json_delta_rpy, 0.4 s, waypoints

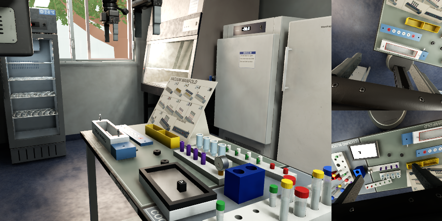R 447 -107 439, 0 0 -100, 0 100 0, 110. L 505 386 451, 0 0 -100, 0 -100 0, 110. Base. Camera 91 -831 362, 49 85 -20, 86 -50 0

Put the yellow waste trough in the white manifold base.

{"right": {"position": {"x": -2.7, "y": 0.6, "z": 1.1}, "rotation": {"roll": 0.0, "pitch": -0.1, "yaw": 0.0}}, "left": {"position": {"x": -2.6, "y": 0.3, "z": 1.2}, "rotation": {"roll": 0.0, "pitch": -0.1, "yaw": 0.0}}, "base": {"forward": -0.2, "left": 0.0, "turn_left": 12.8}}
